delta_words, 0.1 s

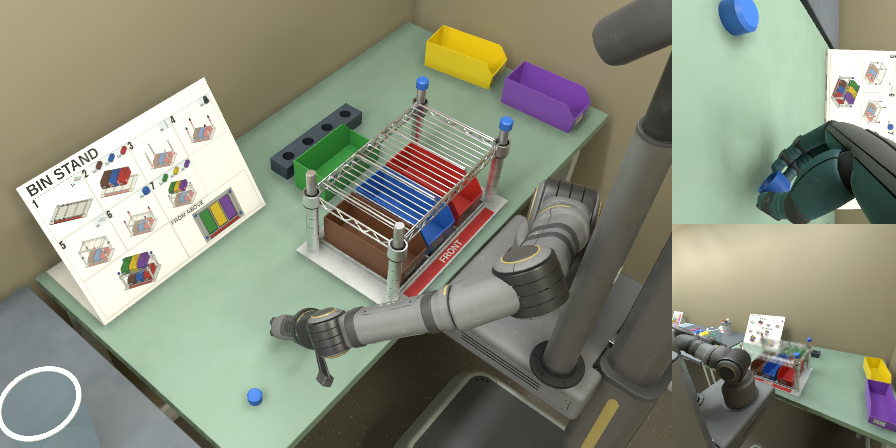R -62 1118 744, 23 82 52, -95 9 28, 21, tips 14 22 105, 18 56 105, 3 55 106. Base. Camera 1146, 1 74 67, 100 -1 0

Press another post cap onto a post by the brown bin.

R left 1 down 4 tipaway 19 cw 2 tipright 4 close 15t500510498i500495499m500496499 B500500500
